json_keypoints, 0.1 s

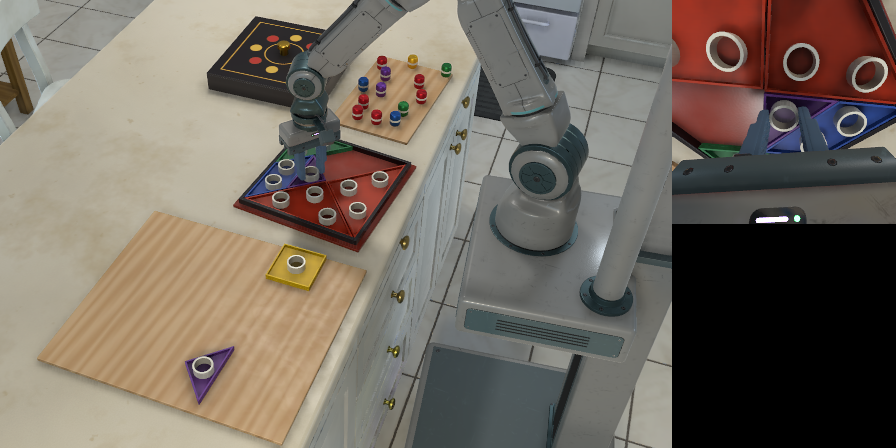R 507 -31 32, 0 -1 -100, 73 68 0, 32. Base. Camera 142 1175 1096, 18 -70 -69, -97 -25 0
{"arm": {"points": [506.9, -30.3, 152.2, 487.9, -49.0, 32.3, 526.0, -13.4, 32.1]}, "base": [0.0, 0.0, 0.000]}

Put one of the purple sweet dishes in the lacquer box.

{"arm": {"points": [506.8, -30.3, 152.2, 484.2, -52.5, 32.3, 529.6, -10.0, 32.0]}}
